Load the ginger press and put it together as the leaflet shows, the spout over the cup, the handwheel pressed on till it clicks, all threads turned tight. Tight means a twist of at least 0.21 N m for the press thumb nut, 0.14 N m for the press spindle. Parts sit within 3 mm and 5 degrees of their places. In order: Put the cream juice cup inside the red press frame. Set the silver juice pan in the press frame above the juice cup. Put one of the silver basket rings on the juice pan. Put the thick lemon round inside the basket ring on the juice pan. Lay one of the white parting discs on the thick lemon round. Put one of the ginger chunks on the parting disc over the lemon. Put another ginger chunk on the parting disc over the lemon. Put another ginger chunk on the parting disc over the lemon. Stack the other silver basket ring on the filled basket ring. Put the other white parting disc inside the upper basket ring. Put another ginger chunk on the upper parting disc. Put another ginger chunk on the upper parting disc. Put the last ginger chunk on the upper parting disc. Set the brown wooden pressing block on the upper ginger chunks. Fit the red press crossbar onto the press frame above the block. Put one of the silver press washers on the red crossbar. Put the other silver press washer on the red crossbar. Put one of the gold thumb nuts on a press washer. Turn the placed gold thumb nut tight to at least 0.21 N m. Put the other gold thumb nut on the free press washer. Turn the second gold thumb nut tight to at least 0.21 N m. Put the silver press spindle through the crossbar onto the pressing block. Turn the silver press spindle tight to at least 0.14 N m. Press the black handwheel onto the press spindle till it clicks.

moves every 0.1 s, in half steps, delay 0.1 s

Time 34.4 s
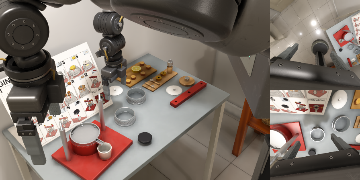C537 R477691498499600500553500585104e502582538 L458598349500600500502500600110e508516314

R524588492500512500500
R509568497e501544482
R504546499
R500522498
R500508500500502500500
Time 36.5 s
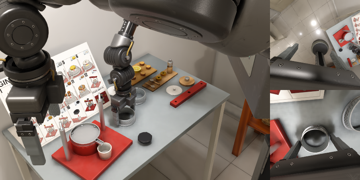C537 R483721495500600500561500579092e503604530 L458598349500600500502500600110e508516314

hold
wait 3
R502482500
R502460500
R498432498
R499416492e490440521
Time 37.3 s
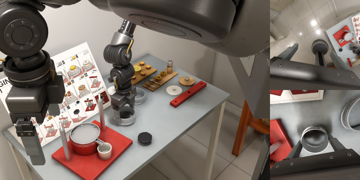C537 R484718495500600500561500580085e503602531 L457598349500600500502500600110e508516314

R500404474e484436509
R499406455e479440494
R498422427500508500500e469458468
R500444407500518500500e461480441
R500468394500526498500e460500424
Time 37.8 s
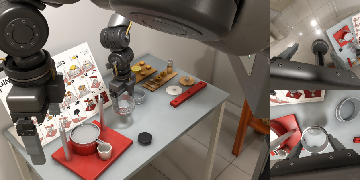C537 R483697487499600500562500578085e499588532 L458598349500600500502500600110e508516315

R496482390500530498500e462508414
R497492386500532500500e465514407
R493494385500532502500e470516404
R477496397500530500500e475512407
R453498409500532500500e481508411
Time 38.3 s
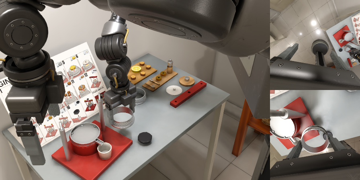C537 R482692460500600500580500561085e490590511 L457598349500600500502500600110e508516315

R424500446500532500500
R403504484500532500500
R393508518498530502500
R395512533498530502500
R408518537500526502500
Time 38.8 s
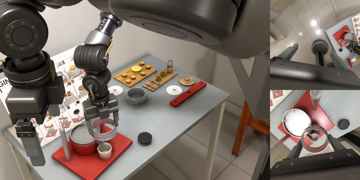C537 R464693449501600500593499537085e487592496 L457598349500600500502500600110e508516315

R426522530500522502500
R452526520502514502500
R474524510
R491518503
hold
